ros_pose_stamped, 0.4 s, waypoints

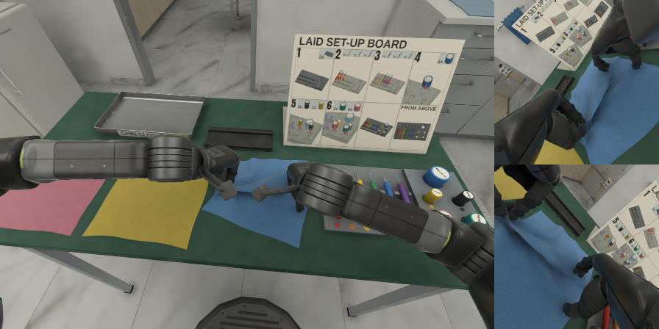R 404 -85 15, 3 -11 -99, 99 13 2, 61, tips 15 8 125, 24 85 126, 6 83 126, -10 40 66, -21 39 59. L 408 90 43, 5 0 -100, -87 50 -5, 0, tips 17 -30 123, 22 -43 123, 6 -41 122, -10 -43 56, -22 -42 51. Base. Head 6 49. Camera 92 8 517, 62 6 -78, 10 -100 0
right_pose: {position: {x: 0.4044, y: -0.0846, z: 0.0153}, orientation: {x: 0.657, y: 0.752, z: -0.030, w: 0.047}}
right_gripper: {position: 0.0610}
right_thumb: {thumb_x: 0.0146, thumb_y: 0.0081, thumb_z: 0.1246}
right_index: {index_x: 0.0236, index_y: 0.0849, index_z: 0.1259}
right_middle: {middle_x: 0.0061, middle_y: 0.0833, middle_z: 0.1256}
right_ring: {ring_x: -0.0097, ring_y: 0.0402, ring_z: 0.0662}
right_little: {little_x: -0.0210, little_y: 0.0393, little_z: 0.0595}
left_pose: {position: {x: 0.4076, y: 0.0903, z: 0.0427}, orientation: {x: -0.502, y: 0.864, z: -0.015, w: 0.020}}
left_gripper: {position: 0.0000}
left_thumb: {thumb_x: 0.0170, thumb_y: -0.0295, thumb_z: 0.1234}
left_index: {index_x: 0.0220, index_y: -0.0433, index_z: 0.1231}
left_middle: {middle_x: 0.0055, middle_y: -0.0413, middle_z: 0.1223}
left_ring: {ring_x: -0.0104, ring_y: -0.0431, ring_z: 0.0556}
left_little: {little_x: -0.0221, little_y: -0.0419, little_z: 0.0507}
base: {forward: 0.0000, left: 0.0000, turn_left: 0.000}
head: {pan: 0.098, tilt: 0.850}

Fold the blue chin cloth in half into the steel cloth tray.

right_pose: {position: {x: 0.3970, y: -0.0865, z: 0.0105}, orientation: {x: 0.657, y: 0.752, z: -0.033, w: 0.046}}
right_gripper: {position: 0.0302}
right_thumb: {thumb_x: 0.0150, thumb_y: 0.0231, thumb_z: 0.1244}
right_index: {index_x: 0.0236, index_y: 0.0686, index_z: 0.1253}
right_middle: {middle_x: 0.0061, middle_y: 0.0672, middle_z: 0.1255}
right_ring: {ring_x: -0.0098, ring_y: 0.0396, ring_z: 0.0657}
right_little: {little_x: -0.0215, little_y: 0.0393, little_z: 0.0591}
left_pose: {position: {x: 0.4080, y: 0.0900, z: 0.0419}, orientation: {x: -0.502, y: 0.865, z: -0.014, w: 0.020}}
left_thumb: {thumb_x: 0.0187, thumb_y: -0.0610, thumb_z: 0.1103}
left_index: {index_x: 0.0178, index_y: -0.0308, index_z: 0.1160}
left_middle: {middle_x: 0.0038, middle_y: -0.0312, middle_z: 0.1152}
left_ring: {ring_x: -0.0106, ring_y: -0.0434, ring_z: 0.0555}
left_little: {little_x: -0.0217, little_y: -0.0418, little_z: 0.0506}
head: {pan: 0.101, tilt: 0.849}
